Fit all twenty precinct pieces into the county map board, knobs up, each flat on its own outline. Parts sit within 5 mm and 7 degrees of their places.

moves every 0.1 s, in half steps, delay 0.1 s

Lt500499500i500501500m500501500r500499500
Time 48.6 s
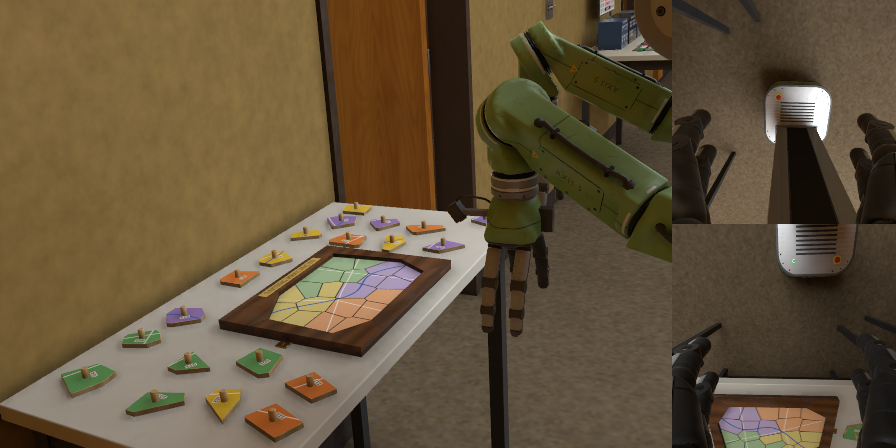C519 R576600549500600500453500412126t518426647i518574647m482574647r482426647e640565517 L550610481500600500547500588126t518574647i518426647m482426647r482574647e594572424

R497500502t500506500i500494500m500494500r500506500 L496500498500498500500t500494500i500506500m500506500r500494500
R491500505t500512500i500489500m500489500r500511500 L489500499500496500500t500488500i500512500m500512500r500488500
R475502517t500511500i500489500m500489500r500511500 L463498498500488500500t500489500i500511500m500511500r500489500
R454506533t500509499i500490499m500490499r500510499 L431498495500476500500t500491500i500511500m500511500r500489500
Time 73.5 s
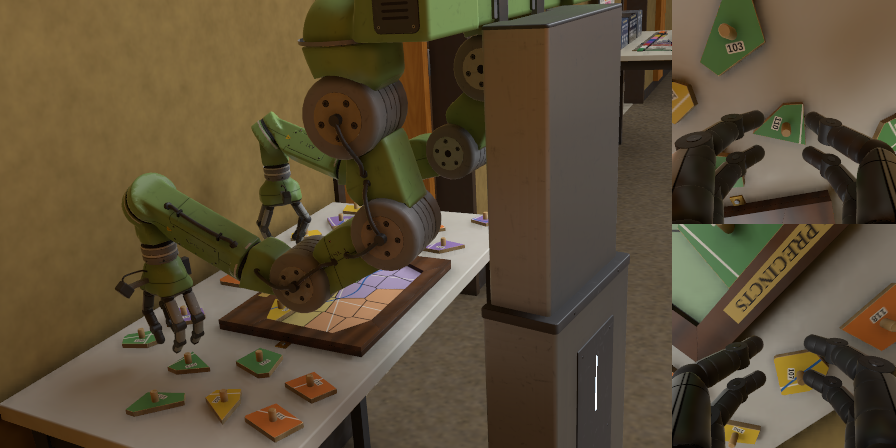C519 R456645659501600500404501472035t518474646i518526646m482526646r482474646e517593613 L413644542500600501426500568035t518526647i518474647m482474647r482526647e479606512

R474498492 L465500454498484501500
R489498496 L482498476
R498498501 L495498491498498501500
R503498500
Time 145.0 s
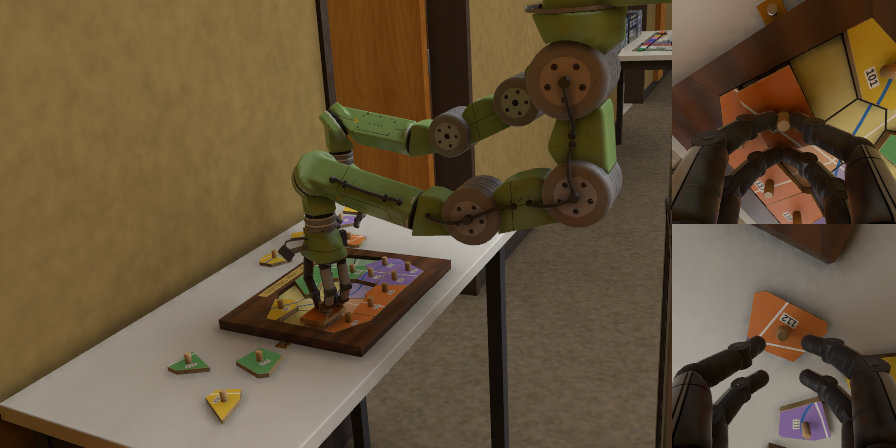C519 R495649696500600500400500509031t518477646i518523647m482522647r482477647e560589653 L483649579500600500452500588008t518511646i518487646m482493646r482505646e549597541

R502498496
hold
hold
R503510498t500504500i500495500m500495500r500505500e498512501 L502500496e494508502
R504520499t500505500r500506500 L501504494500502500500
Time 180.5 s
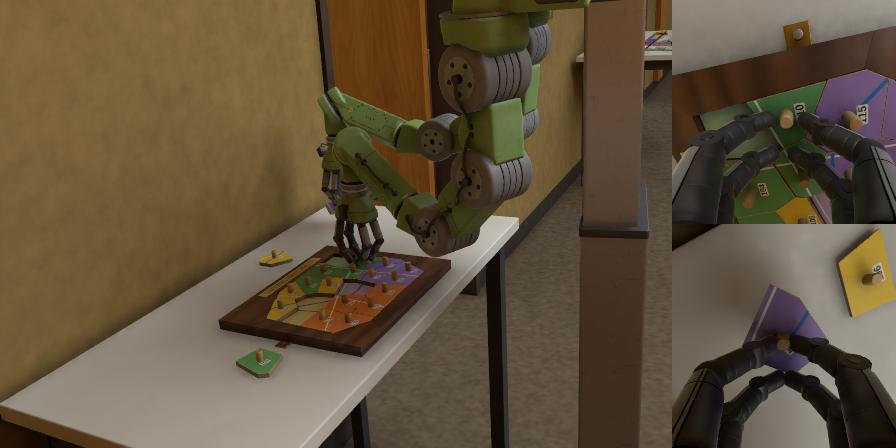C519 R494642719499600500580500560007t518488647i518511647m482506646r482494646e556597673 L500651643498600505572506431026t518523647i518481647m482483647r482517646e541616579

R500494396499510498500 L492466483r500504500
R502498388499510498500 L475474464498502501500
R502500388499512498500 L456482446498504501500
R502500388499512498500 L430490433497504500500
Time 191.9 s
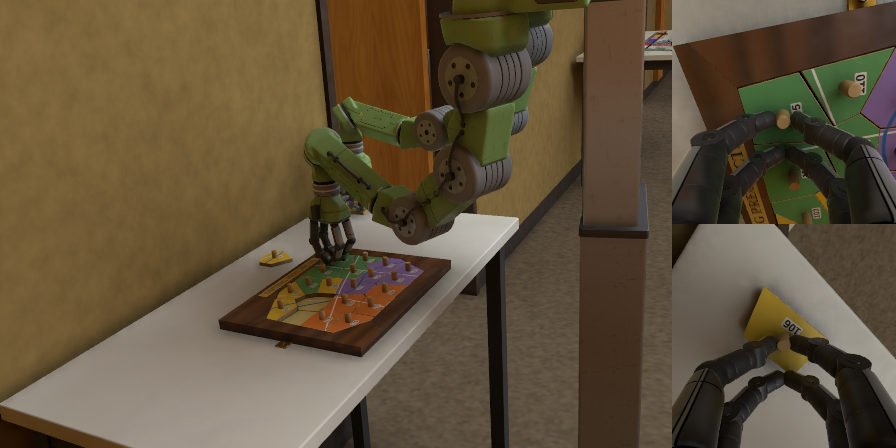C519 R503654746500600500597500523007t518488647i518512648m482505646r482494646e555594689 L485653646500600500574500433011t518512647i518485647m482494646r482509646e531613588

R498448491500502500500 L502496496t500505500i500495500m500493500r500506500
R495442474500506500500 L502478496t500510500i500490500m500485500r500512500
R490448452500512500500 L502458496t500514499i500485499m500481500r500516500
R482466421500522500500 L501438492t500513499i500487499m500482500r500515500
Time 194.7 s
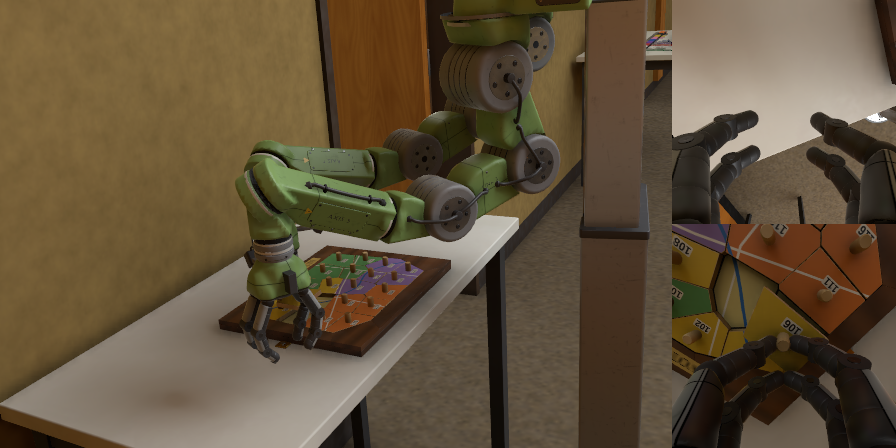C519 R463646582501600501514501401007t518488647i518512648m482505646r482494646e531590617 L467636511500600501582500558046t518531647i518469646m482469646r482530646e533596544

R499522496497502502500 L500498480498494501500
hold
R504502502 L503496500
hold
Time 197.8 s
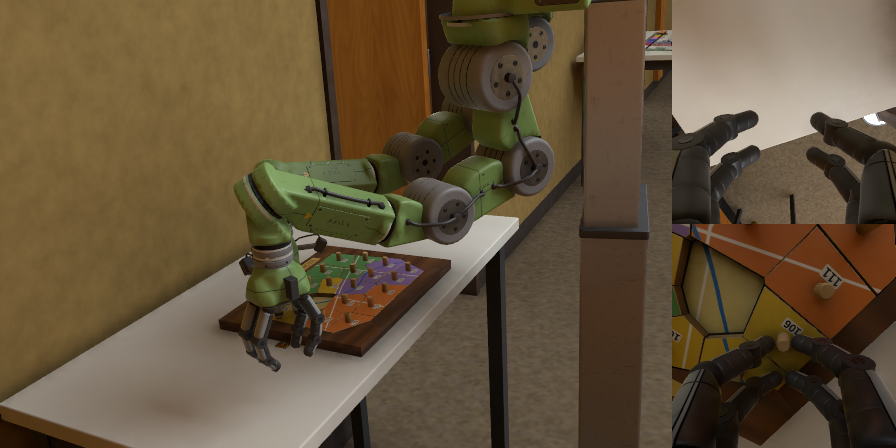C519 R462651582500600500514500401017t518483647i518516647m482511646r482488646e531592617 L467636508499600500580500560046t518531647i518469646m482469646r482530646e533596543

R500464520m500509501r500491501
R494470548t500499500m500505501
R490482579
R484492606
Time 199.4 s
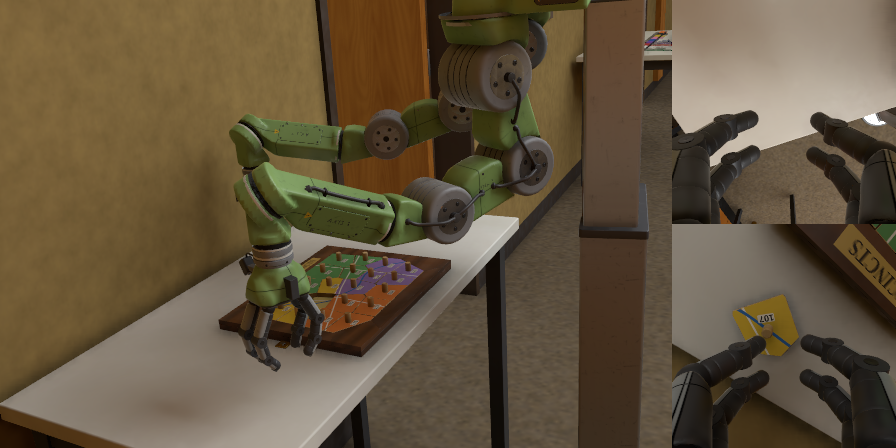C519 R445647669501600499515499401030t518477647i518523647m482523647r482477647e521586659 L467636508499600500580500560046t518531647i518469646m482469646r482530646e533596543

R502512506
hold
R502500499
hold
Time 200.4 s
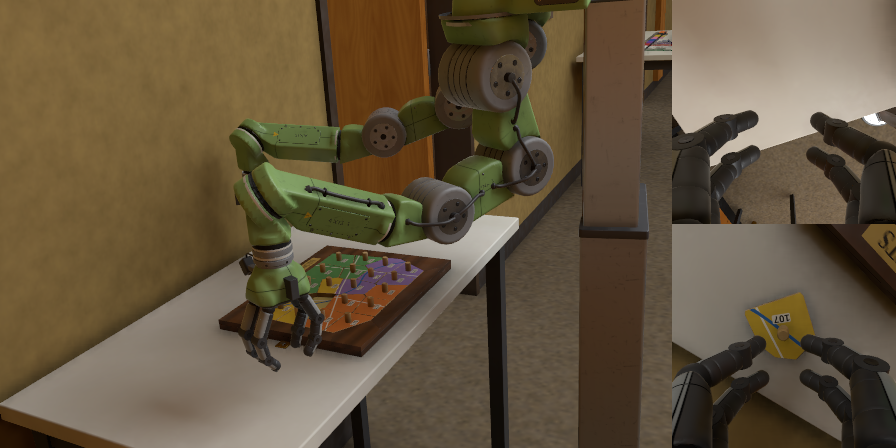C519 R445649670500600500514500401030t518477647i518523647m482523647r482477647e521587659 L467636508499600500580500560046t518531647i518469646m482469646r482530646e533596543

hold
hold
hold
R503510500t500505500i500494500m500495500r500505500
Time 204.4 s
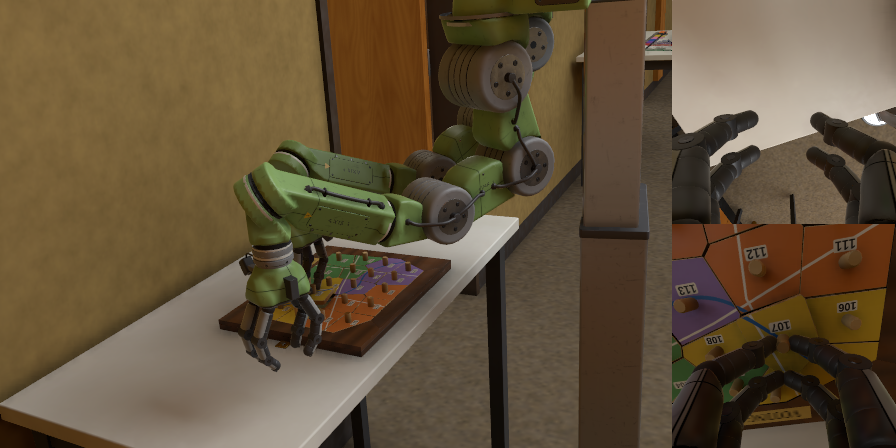C519 R471649601500600500437500422007t518488647i518511647m482506646r482494646e541606628 L467636508499600500580500560046t518531647i518469646m482469646r482530646e533596543

hold
hold
R502500503500504500500
R504500505500508500500
R502500503
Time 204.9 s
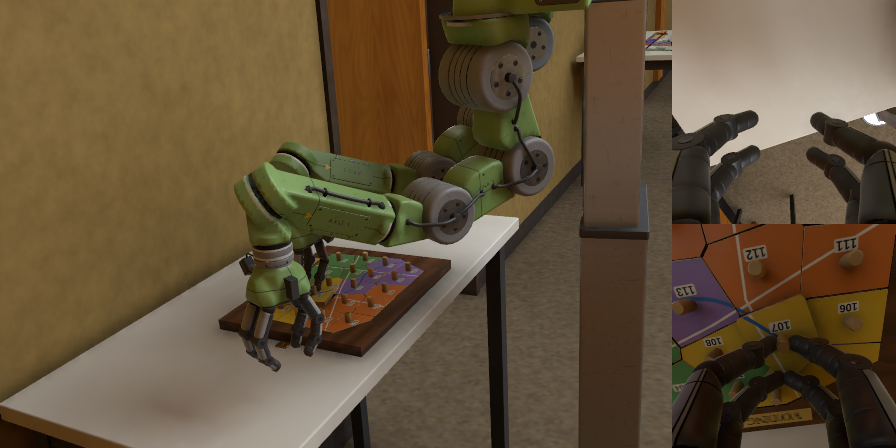C519 R471649601500600500436500423007t518488647i518511647m482506646r482494646e541606628 L467636508499600500580500560046t518531647i518469646m482469646r482530646e533596543

R502502503
R501506502
R503510500
R503512500
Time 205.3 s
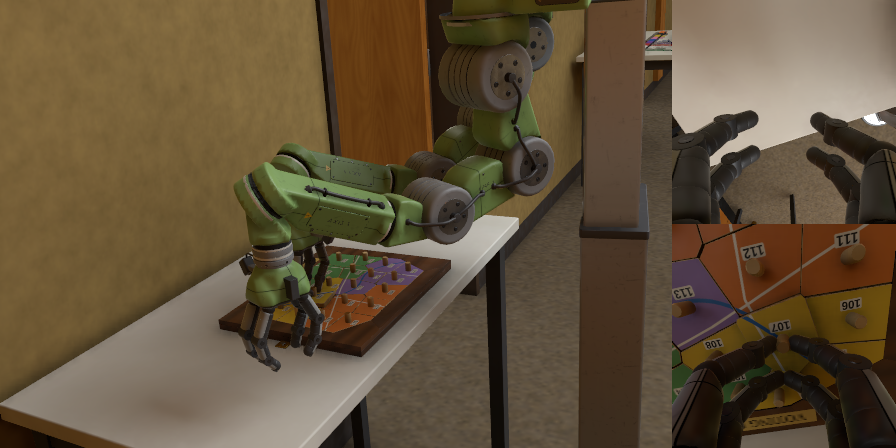C519 R471651601500600500435500424007t518488647i518511647m482506646r482494646e541606628 L467636508499600500580500560046t518531647i518469646m482469646r482530646e533596543

R504510502
hold
R503500500
hold
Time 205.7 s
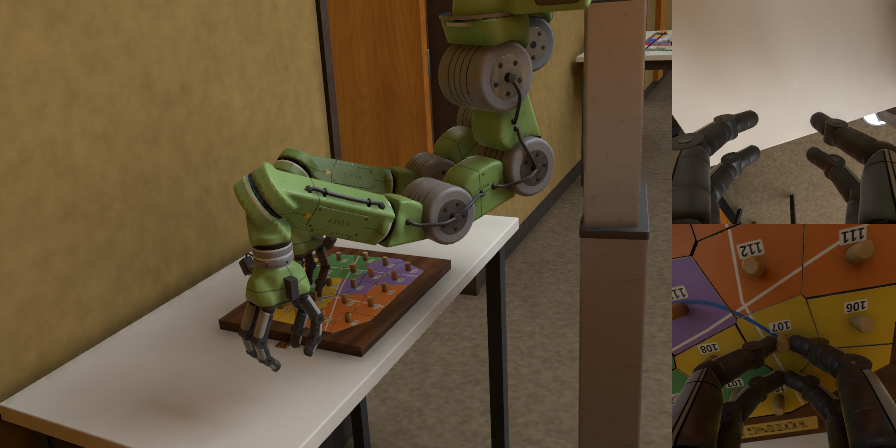C519 R471653601500600500435500424007t518488647i518511647m482506646r482494646e542607628 L467636508499600500580500560046t518531647i518469646m482469646r482530646e533596543

hold
Rt500506497i500491497m500494497r500506497
Rt500502499i500497499m500498499r500502499
Rt500499500i500501500m500501500r500499500
Rt500499500i500501500m500501500r500499500
Rt500498500i500502500m500502500r500498500
R502496503t500498500i500502500m500502500r500498500
R502482503t500495500i500505500m500507500r500493500
R504462502500502500500t500490499i500510499m500514500r500487500
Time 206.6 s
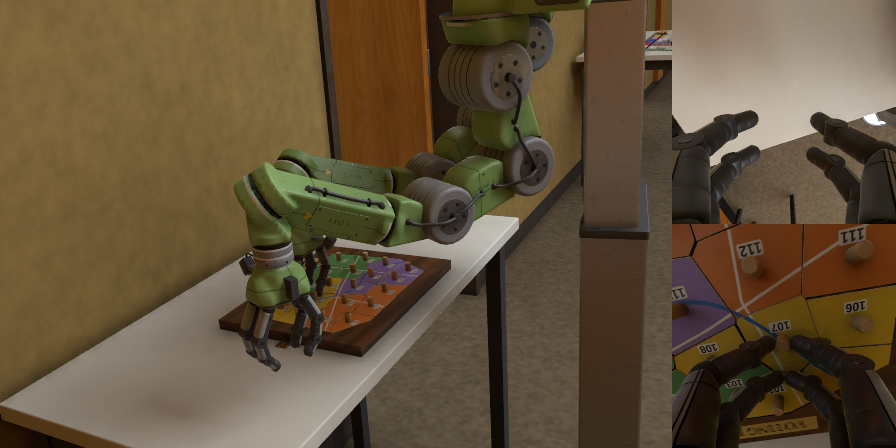C519 R471652601500600500435500424014t518484647i518514647m482509646r482491646e542607628 L467636508499600500580500560046t518531647i518469646m482469646r482530646e533596543

R505440506t500486499i500514499m500518500r500482500
R509424515500504500500t500489500i500513500m500517501r500484501
R519426538500510500500
R528436556500516497500i500504500m500505500r500495500
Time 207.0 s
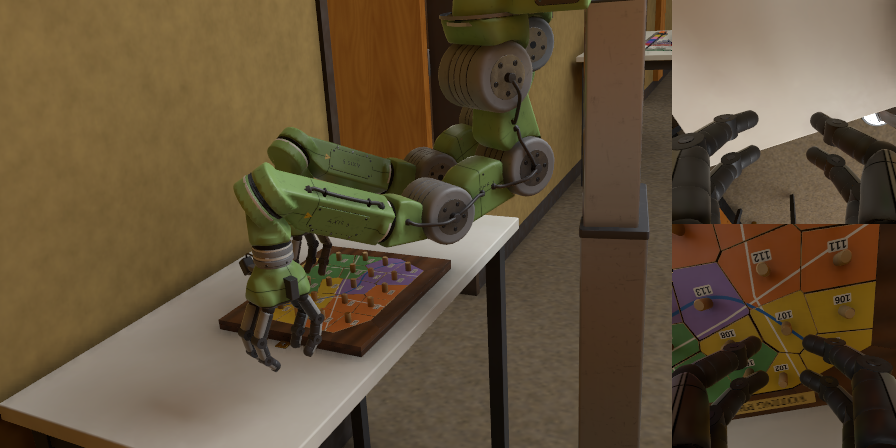C519 R472638604499600500433499426042t518470647i518528647m482527647r482473647e542602630 L467636508499600500580500560046t518531647i518469646m482469646r482530646e533596543

R539446576500522497500
R550462603502528499500
R559480622502534499500
R565492629500536497500
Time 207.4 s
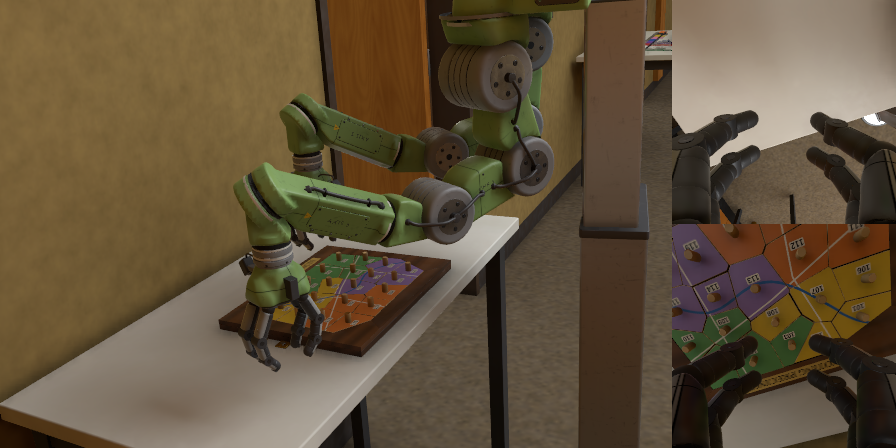C519 R481628623499600500420499440045t518469647i518530647m482530647r482470646e554594640 L467636508500600500580500560046t518531647i518469646m482469646r482530646e532596543

R558498630500538497500
R540500631503538498500e541482539 Le500502500
R527502633503536498500
R524502638500536497500
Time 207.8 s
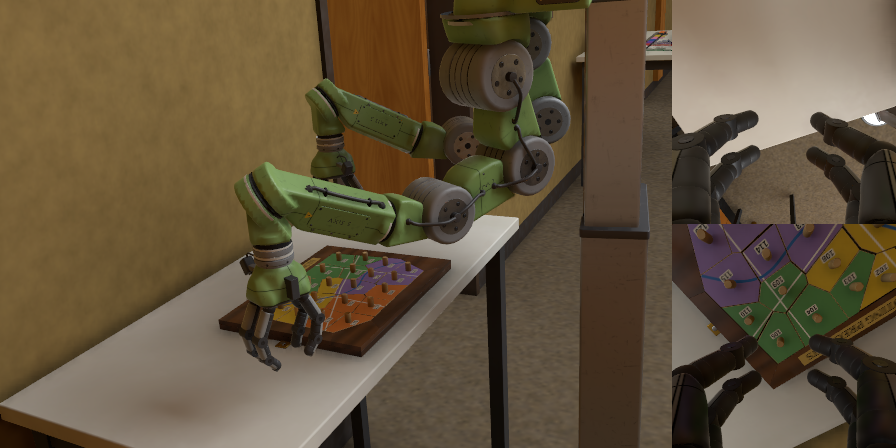C519 R491627651499600499407499464045t518469647i518530647m482530646r482470646e563592650 L467635508499600500580500560046t518531647i518469646m482469646r482530646e532596543

R530502644502538499500
R543500647502536499500
R558500647502536499500
R572500639503538500500
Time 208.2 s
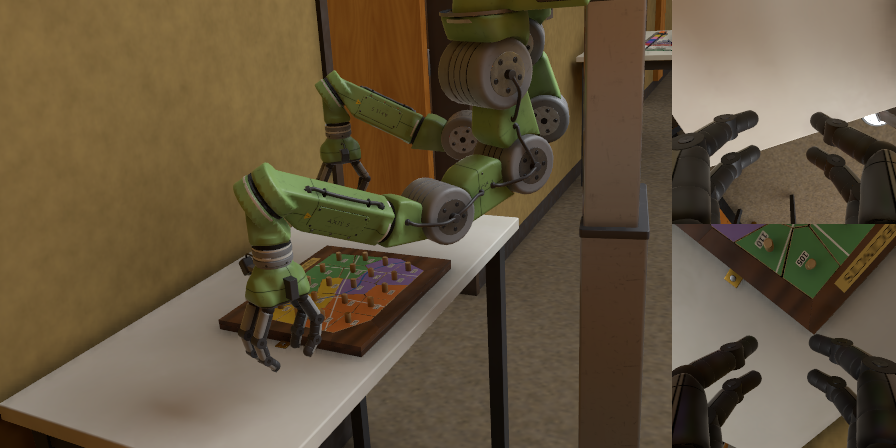C519 R497628683500600499400500491045t518469647i518530647m482530646r482470646e566592659 L467636508499600500580500560046t518531647i518469646m482469646r482530646e532596543

R583500630503538500500
R592500619503536498500
R599500608503536498500
R600500597502536499500
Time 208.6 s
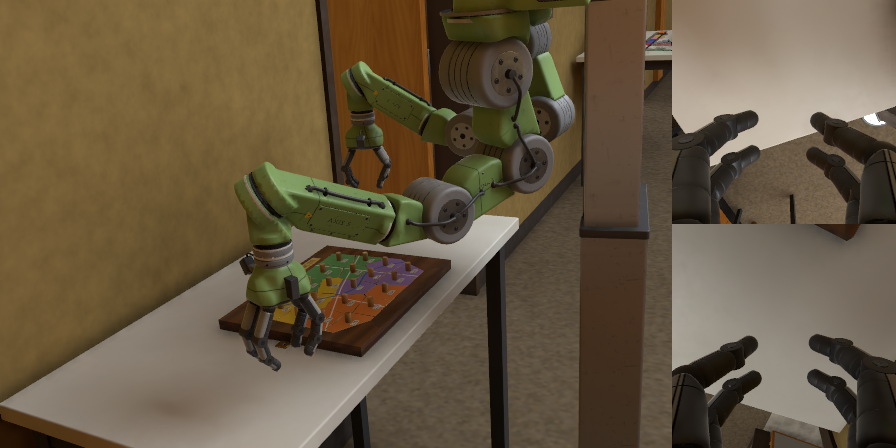C519 R515628710500600499402500519045t518469647i518530647m482530646r482470646e572592666 L467635508499600500580500560046t518531647i518469646m482469646r482530646e532596543

R589500588502534499500
R566500583502530499500
R543500568502522499500
R523500543502512499500
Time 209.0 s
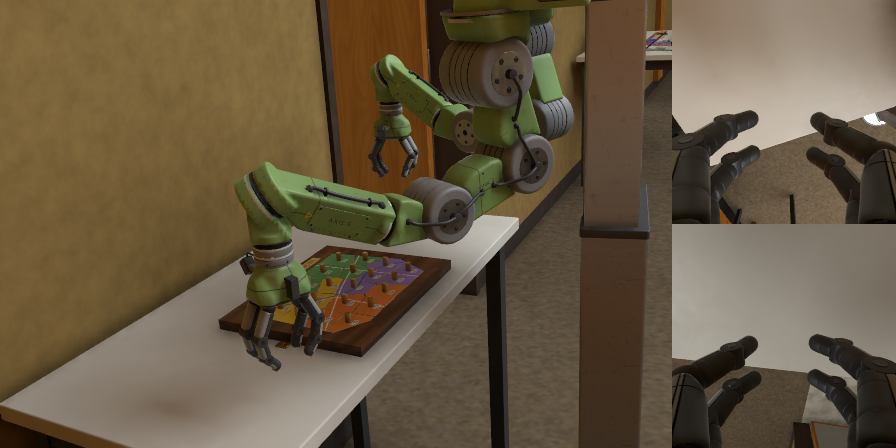C519 R531628729499600499409499542045t518469647i518530647m482530646r482470646e574592673 L467635508499600500580500560046t518531647i518469646m482469646r482530646e532596543

R512500519
R505498504502502499500
hold
R502498499
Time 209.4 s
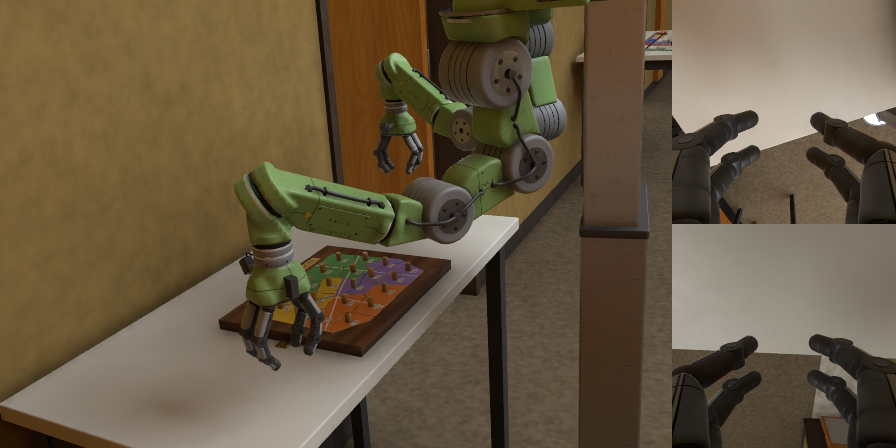C519 R533628734500600500411500545045t518469647i518530647m482530646r482470646e574592674 L467635509499600500580500560046t518531647i518469646m482469646r482530646e532596543

hold
hold
hold
R500500500
hold
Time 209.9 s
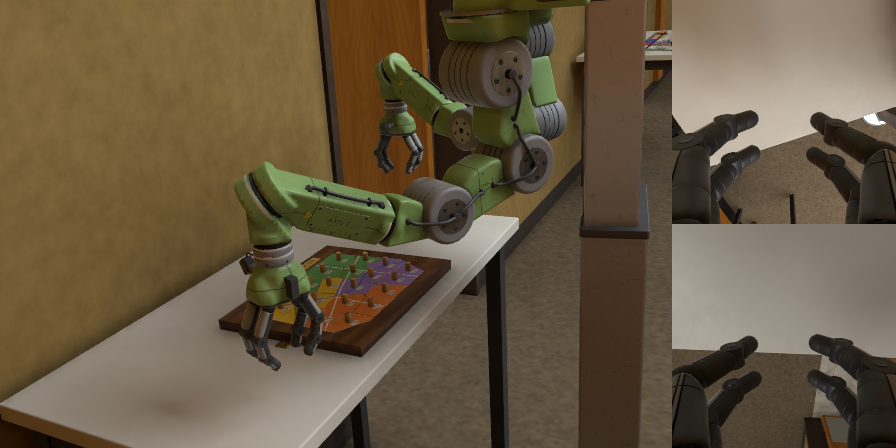C519 R533628734500600500411500545045t518469647i518530647m482530646r482470646e574592674 L467635509499600500580500560046t518531647i518469646m482469646r482530646e532596543

R502500499
hold
hold
hold
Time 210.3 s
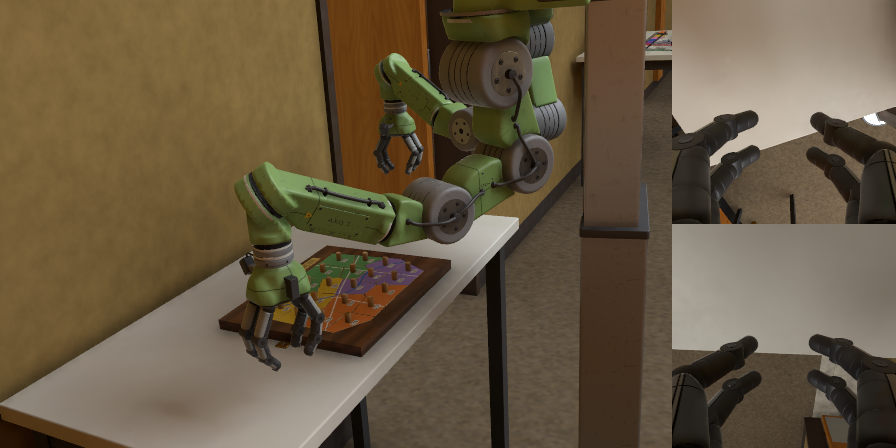C519 R533628734500600500411500545045t518469647i518530647m482530646r482470646e574593674 L467635509499600500580500560046t518531647i518469646m482469646r482530646e532596543

hold
hold
hold
hold
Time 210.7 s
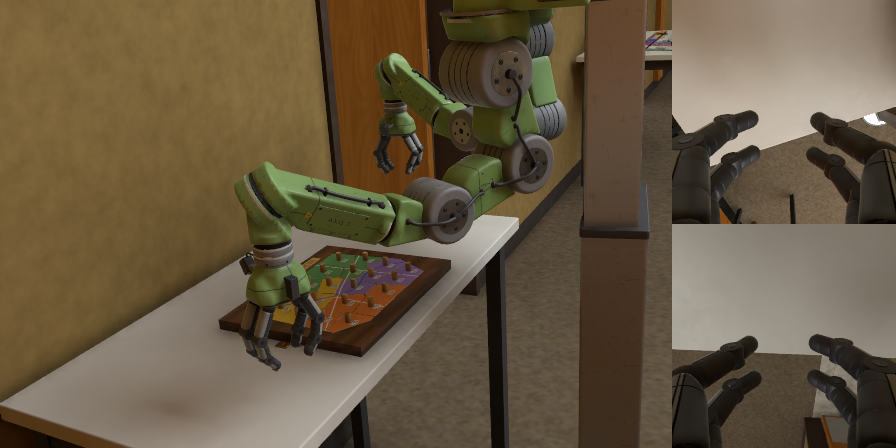C519 R533628734500600500411500545045t518469647i518530647m482530646r482470646e574593674 L467635509499600500580500560046t518531647i518469646m482469646r482530646e532596543

done
